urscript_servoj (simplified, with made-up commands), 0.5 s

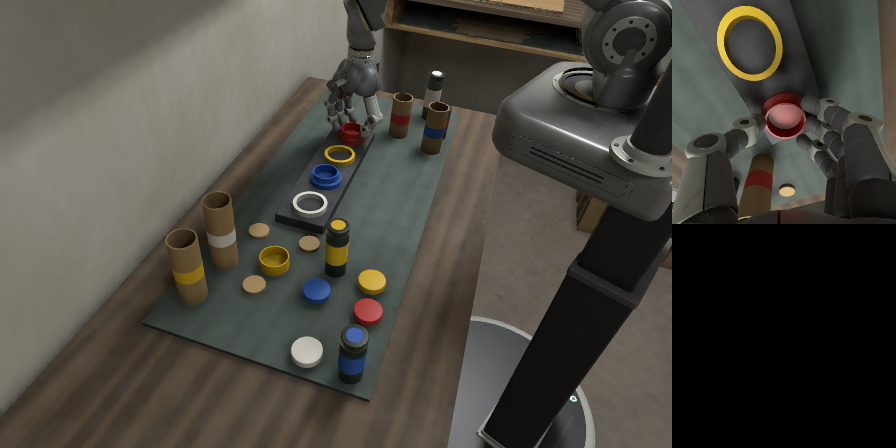R joints -22 51 -26 110 36 33 -39, 566 4 71, 2 0 -100, 100 -7 2, 52, tips 0 -37 175, 30 30 177, 0 39 178, -30 30 177. Torso joints 913. Base. Camera -109 875 720, 47 -58 -67, -75 -67 5
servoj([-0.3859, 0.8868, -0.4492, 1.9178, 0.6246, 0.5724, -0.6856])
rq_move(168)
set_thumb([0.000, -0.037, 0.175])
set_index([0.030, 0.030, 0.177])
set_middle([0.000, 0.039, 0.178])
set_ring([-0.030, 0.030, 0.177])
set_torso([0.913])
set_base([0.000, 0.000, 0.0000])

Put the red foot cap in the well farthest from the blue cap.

servoj([-0.3848, 0.8892, -0.4474, 1.9167, 0.6266, 0.5701, -0.6855])
rq_move(159)
set_thumb([0.000, -0.040, 0.176])
set_index([0.030, 0.034, 0.177])
set_middle([0.000, 0.042, 0.179])
set_ring([-0.030, 0.034, 0.177])
set_base([0.000, 0.000, -0.0005])
